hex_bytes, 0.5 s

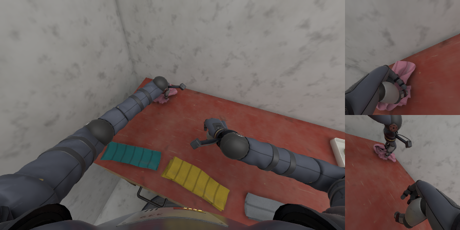R 150 541 284, 0 99 14, -5 -14 99, 22, tips 15 21 124, 16 72 125, 6 44 74, -10 40 66, -22 39 59. L -36 609 568, 0 100 2, -4 2 -100, 0, tips 14 -41 125, 17 -55 126, 7 -45 63, -10 -42 56, -22 -42 51. Base. Head 0 54. Camera 1446, 0 81 58, 100 0 0

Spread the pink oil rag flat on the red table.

800800800800800800C5580080080080080080080080080080080080080080080083B85A660800800800FFF8008008008008008008008008008047EF7F4800800800800800800800800
